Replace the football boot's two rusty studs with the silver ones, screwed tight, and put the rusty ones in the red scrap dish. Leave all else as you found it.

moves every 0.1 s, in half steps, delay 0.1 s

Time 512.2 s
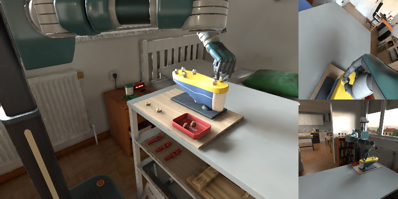C527 R573561405501600500554500416005t508533623i519559624m507545563r490543556l478542551e530500349

R495498503500500500500t501498500i500502500
Rt501494500i499505500m500499502r500499501l500499501
R500500502t503494501i498505501m500499505r500499502l500499504
R498492500t504494501i498506501m500500506r500498506l500499503
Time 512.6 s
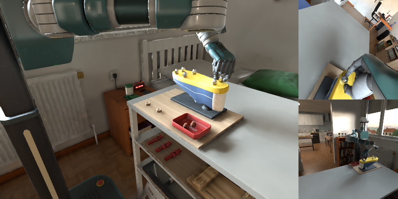C527 R572561405500600500553500415009t509530623i518563625m507545563r490542556l478541551e530500350

R496470499500496500500t504491501i499510501m500500506r500499504l501498503
R494448499500488500500t503487501i499514500m500500502l501498503
R488436498500478500500t502484501i499517500m500499504r500500502l501499503
R480436497500468500500t501482500i499518500m500499504
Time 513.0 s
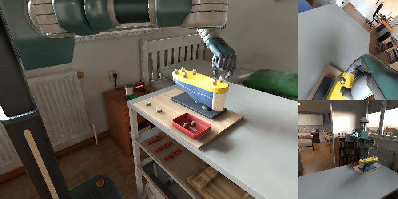C527 R572556405500600500557500418025t514520624i516574626m507545570r490541561l479539556e530498348

R467440494500464500500t501483500i500516500r500500502l500500502
R453446490500462500500r500500502l500500502e485478449
R445454488500462500500r500500502e483482448
R440460485500464500500r500500502e481488448
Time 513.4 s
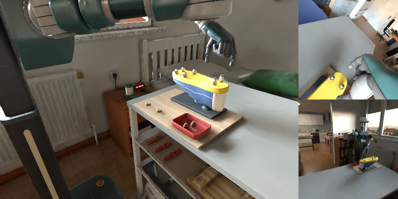C527 R566543403500600500576500435055t515499625i515594626m507544574r490541563l479539558e527493339

R440462485500464500500r500500502e479492448
R439464487500462500500e478494452
R439464487500462502500e476496449
R444464486500464502500
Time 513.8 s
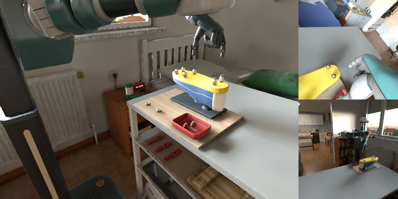C527 R553535400501600500591499459057t515497625i515595626m507544574r490540566l479539559e523491328

R449470489500464500500
R461478493500468500500
R478488496500482500500
hold
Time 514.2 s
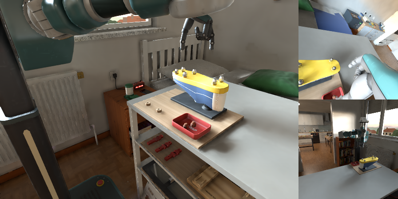C527 R543528397501600500599499485057t515497625i515595626m507544574r490541566l479539559e518491319

hold
hold
R496498499
hold
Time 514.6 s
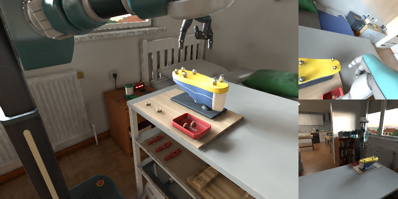C527 R543528397501600500599499487057t515497625i515595626m507544574r490541566l479539559e518491318

hold
hold
hold
hold
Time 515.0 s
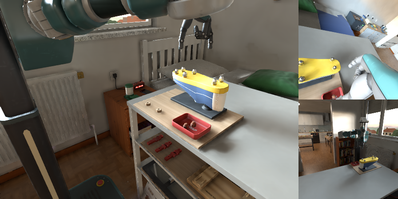C527 R543528397500600500599500487057t515497625i515595626m507544574r490541566l479539559e518491318

hold
hold
hold
hold
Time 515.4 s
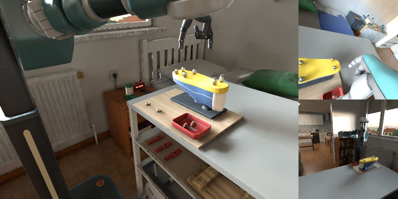C527 R543528397500600500599500487057t515497625i515595626m507544574r490541566l479539559e518491318

done
